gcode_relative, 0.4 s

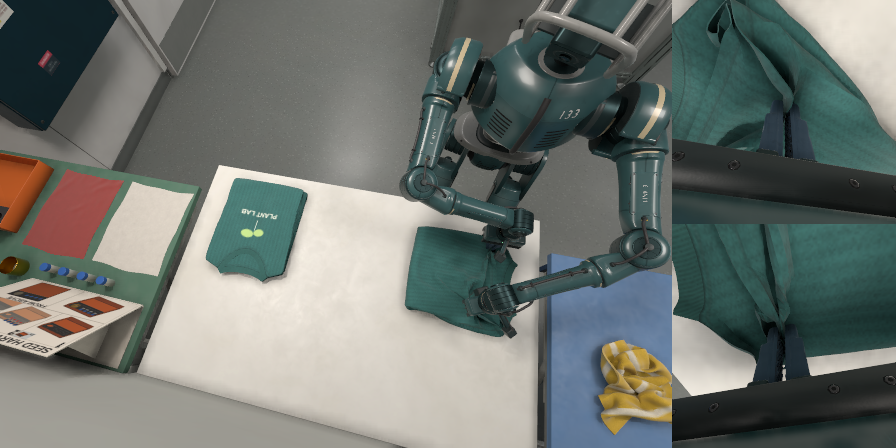R 317 90 825, 1 1 -100, 17 -98 0, 5. L 535 90 836, 0 0 -100, 57 -82 0, 5. Base. Camera 784 -199 1886, -30 -19 -93, -40 92 -6

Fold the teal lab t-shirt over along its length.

T1 G91 G1 X0.7 Y-2.7 Z0.0 A0.0 B0.0 C0.0 S3.8
T2 G91 G1 X0.0 Y0.0 Z0.0 A0.0 B0.0 C0.0 S3.7
